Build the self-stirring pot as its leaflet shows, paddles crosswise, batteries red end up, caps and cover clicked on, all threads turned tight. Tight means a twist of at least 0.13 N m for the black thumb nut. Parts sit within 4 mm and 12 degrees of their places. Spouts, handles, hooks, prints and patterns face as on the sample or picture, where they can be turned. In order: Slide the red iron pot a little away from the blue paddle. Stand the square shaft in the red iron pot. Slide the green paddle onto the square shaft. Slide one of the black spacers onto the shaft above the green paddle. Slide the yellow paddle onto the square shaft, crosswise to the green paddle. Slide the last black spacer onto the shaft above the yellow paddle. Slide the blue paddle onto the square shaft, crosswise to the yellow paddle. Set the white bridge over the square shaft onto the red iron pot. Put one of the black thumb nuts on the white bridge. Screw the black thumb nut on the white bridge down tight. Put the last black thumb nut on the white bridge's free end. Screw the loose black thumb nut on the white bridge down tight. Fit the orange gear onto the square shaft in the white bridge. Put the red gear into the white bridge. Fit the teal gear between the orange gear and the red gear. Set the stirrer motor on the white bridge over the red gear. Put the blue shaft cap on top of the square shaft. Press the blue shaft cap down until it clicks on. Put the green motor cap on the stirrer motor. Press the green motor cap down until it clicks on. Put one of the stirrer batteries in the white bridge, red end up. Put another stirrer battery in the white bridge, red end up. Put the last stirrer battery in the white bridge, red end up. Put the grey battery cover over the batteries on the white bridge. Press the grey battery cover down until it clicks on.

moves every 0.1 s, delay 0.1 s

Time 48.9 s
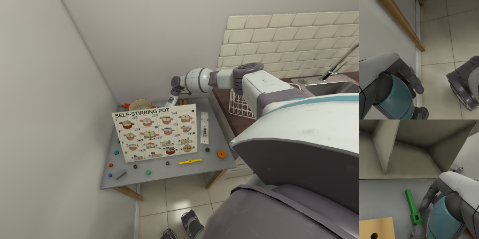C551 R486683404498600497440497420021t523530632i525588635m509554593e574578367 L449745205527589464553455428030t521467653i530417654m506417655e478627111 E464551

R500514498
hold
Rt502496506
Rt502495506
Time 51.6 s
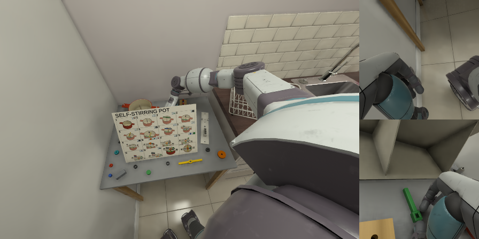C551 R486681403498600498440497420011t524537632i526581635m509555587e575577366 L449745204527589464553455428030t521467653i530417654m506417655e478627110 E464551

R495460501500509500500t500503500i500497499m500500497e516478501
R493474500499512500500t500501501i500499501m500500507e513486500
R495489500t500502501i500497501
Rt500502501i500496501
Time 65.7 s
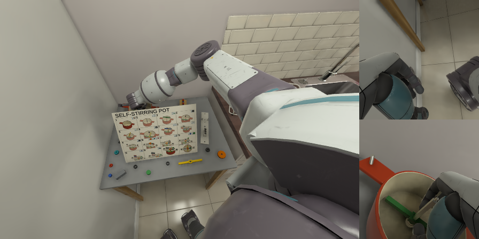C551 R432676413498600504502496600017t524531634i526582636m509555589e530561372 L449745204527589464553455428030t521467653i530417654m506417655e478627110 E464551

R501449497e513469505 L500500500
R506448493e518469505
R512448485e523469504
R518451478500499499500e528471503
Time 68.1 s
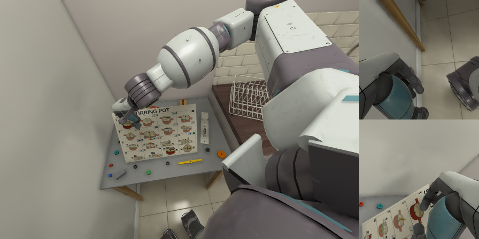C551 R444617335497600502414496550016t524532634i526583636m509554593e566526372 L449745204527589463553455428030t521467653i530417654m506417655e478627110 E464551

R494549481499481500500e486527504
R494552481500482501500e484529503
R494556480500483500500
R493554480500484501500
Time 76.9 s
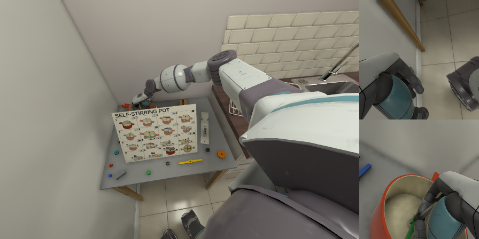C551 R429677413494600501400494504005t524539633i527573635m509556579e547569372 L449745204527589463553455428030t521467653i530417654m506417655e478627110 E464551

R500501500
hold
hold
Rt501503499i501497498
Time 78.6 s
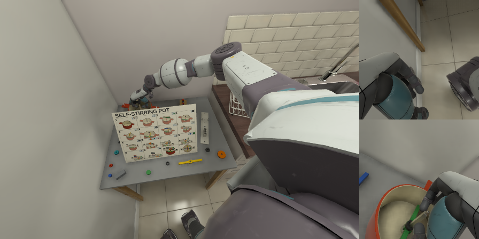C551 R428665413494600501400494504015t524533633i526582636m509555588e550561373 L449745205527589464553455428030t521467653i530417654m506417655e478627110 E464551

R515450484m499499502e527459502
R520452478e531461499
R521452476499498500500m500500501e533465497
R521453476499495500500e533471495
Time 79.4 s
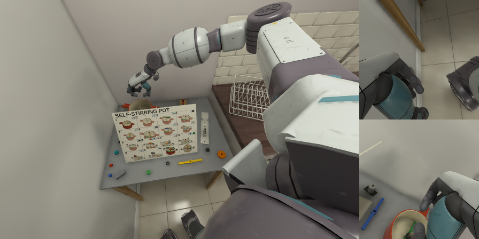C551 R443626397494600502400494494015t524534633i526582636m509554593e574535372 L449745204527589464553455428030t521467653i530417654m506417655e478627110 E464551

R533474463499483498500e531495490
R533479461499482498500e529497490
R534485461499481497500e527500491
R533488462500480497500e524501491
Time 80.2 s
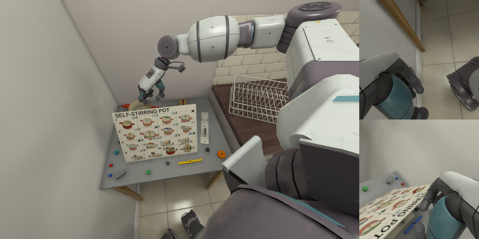C551 R469610366498600501415499447015t524534633i526582636m509554593e598533363 L449745204527589463553455428030t521467653i530417654m506417655e478627110 E464551

R530492466500481498500e516500492
R531495465500481498500e515501492
R530494466500481498500e514501492
R530500466500481498500e512502493
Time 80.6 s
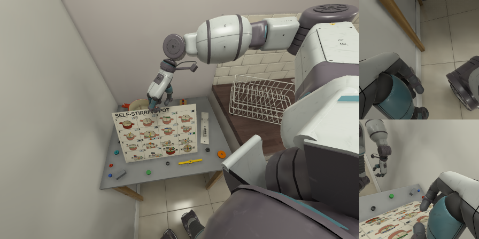C551 R482607351500600503432502426015t524534633i526582636m509554593e606533359 L449745204527589464553455428030t521467653i530417654m506417655e478627110 E464551

R529510466501481498500e509505495
R527521468501481498500e506507497
R525530472501481498500e501509500
R521537476501481499500e497510502
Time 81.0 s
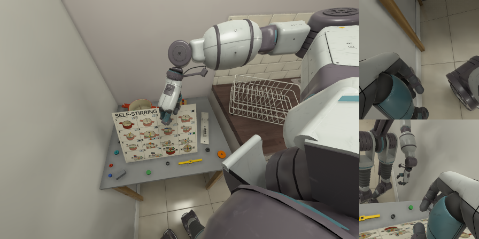C551 R494610337501600505454505411015t524534633i526582636m509554593e611535357 L449745204527589463553455428030t521467653i530417654m506417655e478627110 E464551

R519546479501481498500e491512506
R516547482501481499500e487511508
R514551483501482499500
R513552484501484500500
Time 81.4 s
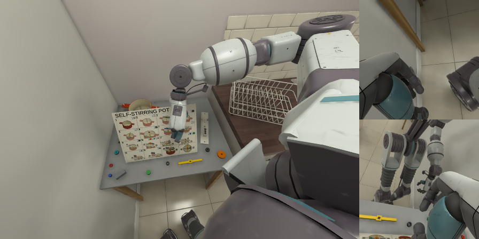C551 R502627328501600507480507402015t524534633i526582636m509554593e608539358 L449745204527589464553455428030t521467653i530417654m506417655e478627111 E464551

R514551484501486500500
R514551484501487500500e484516508
R514552484502489500500e483516507
R513550485501493500500e486518505
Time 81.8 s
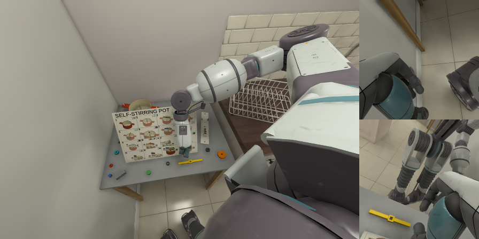C551 R508649321499600508501508400015t524534633i526582636m509554593e602547362 L449745204527589463553455428030t521467653i530417654m506417655e478627110 E464551

R512545486500497500500e491518503
R510538488500499500500
R507527492
R505516495e502512497
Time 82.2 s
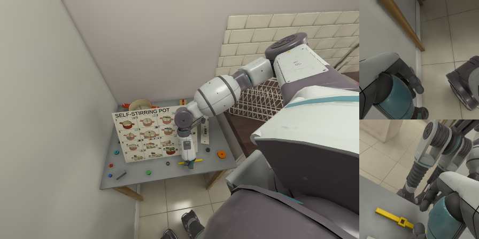C551 R513668315499600509508509401015t524534633i526582636m509554593e597554363 L449745204527589463553455428030t521467653i530417654m506417655e478627110 E464551

R502507498
hold
R500500500
hold
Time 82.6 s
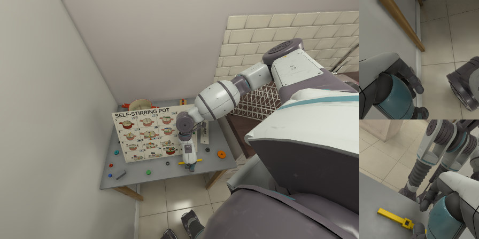C551 R514673315499600509508509401015t524534633i526582636m509554593e598557363 L449745204527589464553455428030t521467653i530417654m506417655e478627110 E464551

R501504501
R502512503
R504519504
R504524504
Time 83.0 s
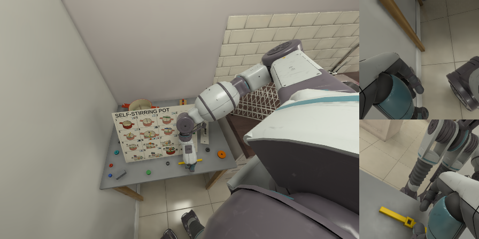C551 R514676315499600509508509401015t524534633i526582636m509554593e597558363 L449745204527589464553455428030t521467653i530417654m506417655e478627110 E464551

R503523503
R501517502
R501509501
R500504501
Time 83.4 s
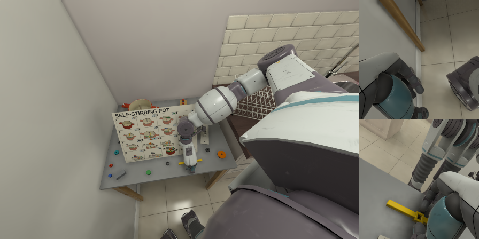C551 R515684316499600509508509401015t524534633i526582636m509554593e596562363 L449745204527589463553455428030t521467653i530417654m506417655e478627110 E464551

hold
R500501500
Ri500501500
Rt500503500i500497500
Rt500505500i500495500
hold
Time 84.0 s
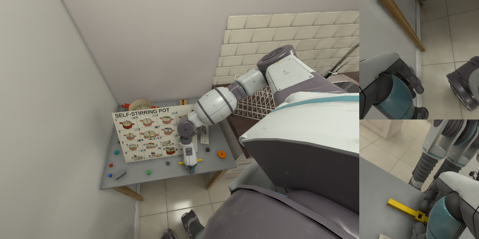C551 R516685316499600509508509401014t524534633i526582635m509554593e595563363 L449745204527589464553455428030t521467653i530417654m506417655e478627110 E464551

Rt500503500i501495500
Ri501496500
Rt500501500i501496501
Rt500498499i500499500
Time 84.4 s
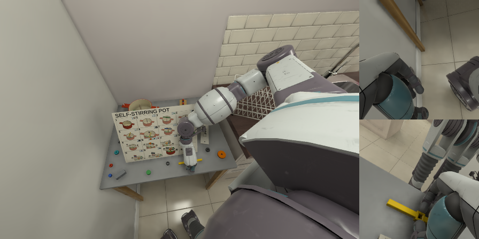C551 R516685316499600509508509401006t524539633i527576635m509554593e595563363 L449745204527589464553455428030t521467653i530417654m506417655e478627110 E464551

Rt500501498i500498498m500500498
Rt501505497i501496497m500499496
hold
R499496500t501506498i501494498m500500496
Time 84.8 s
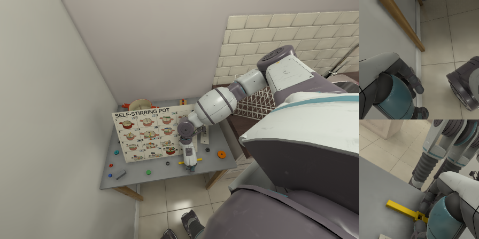C551 R516685316499600509508509401006t524538632i527574634m509554591e595563363 L449745204527589464553455428030t521467653i530417654m506417655e478627110 E464551

R498487502t500506499m500500496
R496475505m500500496e504486500
R492464510t500506499i501493497m500500496e505481501
R488455512m500500496e505479500
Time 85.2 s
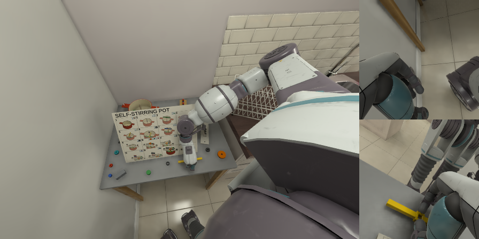C551 R515680317499600509508509401004t524540632i527574635m509554586e597560363 L449745204527589464553455428030t521467653i530417654m506417655e478627110 E464551

R486450514500500499500i501492497m500500496e506479500
R485446516500502499500e507478499
R486447516500507499500m500501498e509480497
R486446516500511499500e513480495
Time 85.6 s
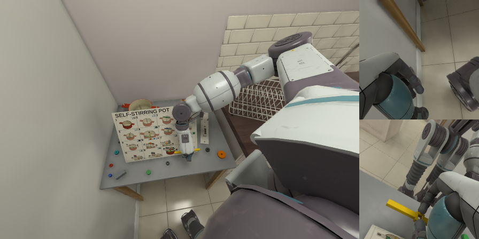C551 R509660323499600510507510401004t524540633i527574636m509554581e600551363 L449745204527589464553455428030t521467653i530417654m506417655e478627111 E464551

R486446516500514500500m500502498e514482493
R485446516499515500500e514483493
R485447516499517500500e513484493
R482449519500518500500e509484495
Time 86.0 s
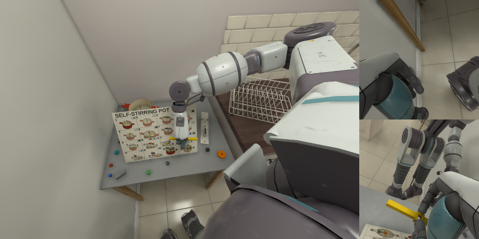C551 R504637330501600509489510401005t524539633i527574636m509556579e605544360 L449745204527589464553455428030t521467653i530417654m506417655e478627110 E464551

R480456522500519499500e504486498
R476462527500520500500e499488500
R472470530499520500500e492489504
R470476532500519500500
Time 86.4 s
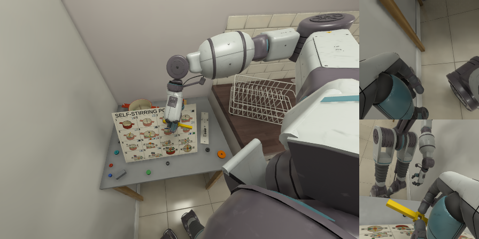C551 R496618339504600509463510408005t524539633i527574636m509556578e607538359 L449745205527589464553455428030t521467653i530417654m506417655e478627111 E464551

R470482533500519500500
R470486534500519501500
R470490534500519501500e484493507
R470493534501519500500e482492508
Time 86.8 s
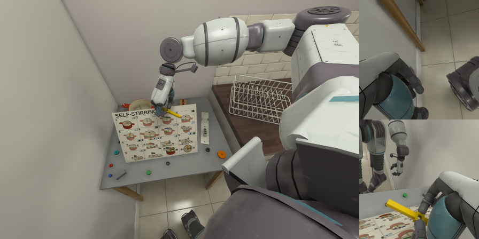C551 R484609352506600507439509421005t524539633i527574636m509556578e602534361 L449745204527589464553455428030t521467653i530417654m506417655e478627110 E464551

R469492534501519501500e482492507
R469494534501519501500e482494507
R469493535501519501500e481493507
R469495534501519500500e479493508
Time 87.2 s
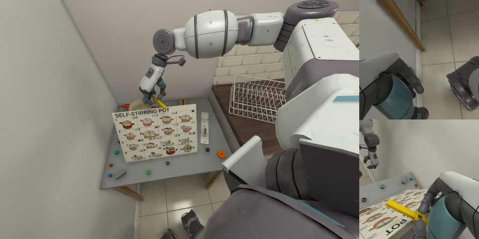C551 R471606366508600505420509440005t524539633i527574636m509556578e594531365 L449745205527589464553455428030t521467653i530417654m506417655e478627111 E464551

R469494535501520500500e478493508
R468496536501519501500e477493507
R467500536501519501500e474494507
R468508536501519501500e472496507
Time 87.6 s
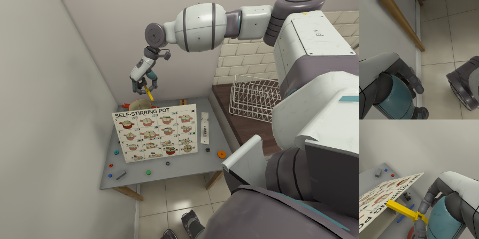C551 R458604380509600503407509464005t524539633i527574636m509556578e584528368 L449745204527589463553455428030t521467653i530417654m506417655e478627110 E464551

R469522535501519500500e470501508
R472533533501519500500e470505508
R474541530502519500500e471509507
R478547527502518501500e472512506
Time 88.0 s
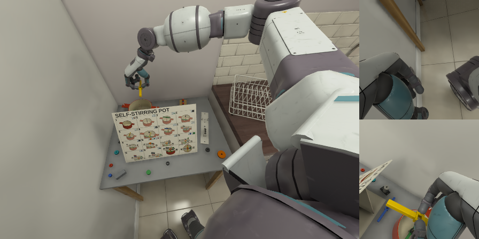C551 R446611395510600500401510491005t524539633i527574636m509556578e571528372 L449745204527589463553455428030t521467653i530417654m506417655e478627110 E464551

R480550523502516501500e472514505
R483554521501514501500i502492495e471517505
R483554520501511501500e470520504
R484553519501507500500e471524503
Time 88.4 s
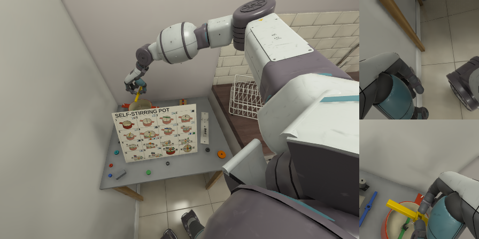C551 R437630405510600498402510514005t524539633i527574636m509556578e559534374 L449745204527589463553455428030t521467653i530417654m506417655e478627110 E464551

R485548518502503500500e472527501
R488542515e477527500
R492530511e484520499
R496520506
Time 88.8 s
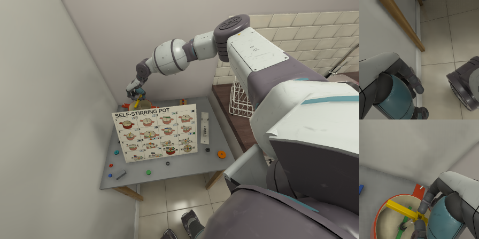C551 R431649413510600498403510521005t524539633i527573636m509556578e548545375 L449745204527589464553455428030t521467653i530417654m506417655e478627110 E464551

R498509502
hold
hold
hold
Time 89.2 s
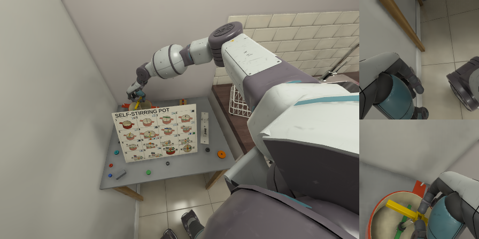C551 R429655414509600499403509521005t524539633i527573636m509556578e545548375 L449745204527589464553455428030t521467653i530417654m506417655e478627110 E464551

hold
R500504500501502502500
R500508499501503503500
R500511498
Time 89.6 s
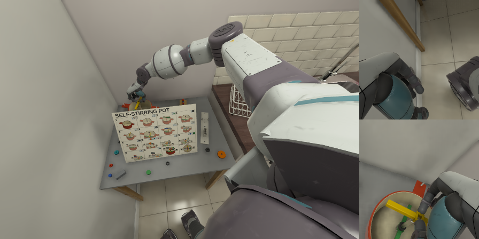C551 R429655414508600499403508522005t524539633i527573636m509556578e545548375 L449745204527589464553455428030t521467653i530417654m506417655e478627110 E464551

R500511499500501501500
R500513500
R500517500
R500522500e494512499
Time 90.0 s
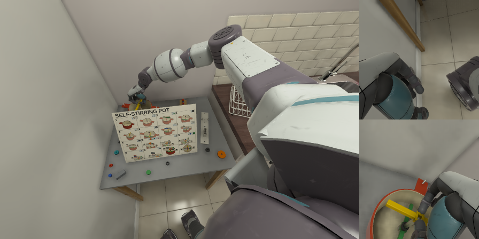C551 R429660414506600499403506524005t524539633i527573636m509556578e545551375 L449745204527589464553455428030t521467653i530417654m506417655e478627111 E464551

R500527500500499501500e493516498
R500526500
R500522500501499500500t501506499i501492495
R500515500
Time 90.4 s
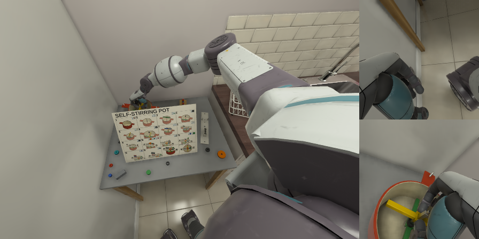C551 R429670414506600499403506523005t524539633i527573636m509556578e543557374 L449745204527589464553455428030t521467653i530417654m506417655e478627111 E464551

R500510500
R500505500
hold
hold
